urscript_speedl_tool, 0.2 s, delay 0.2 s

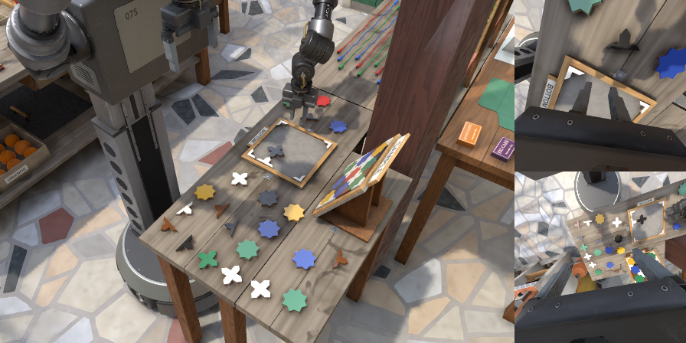R -138 547 830, 0 100 0, 63 0 78, 110. L 141 1011 1145, 0 100 0, 94 0 -34, 31. Base. Camera 1879, 0 75 66, 100 0 0

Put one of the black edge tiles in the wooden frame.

speedl(in_tool([0.000, 0.000, 0.000, 0.00, 0.00, 0.00]), a=5) # right
rq_move(0) # right
speedl(in_tool([0.140, 0.048, 0.040, 0.02, -0.01, -0.30]), a=5) # left
rq_move(182) # left
set_base([0.000, 0.000, 0.00])
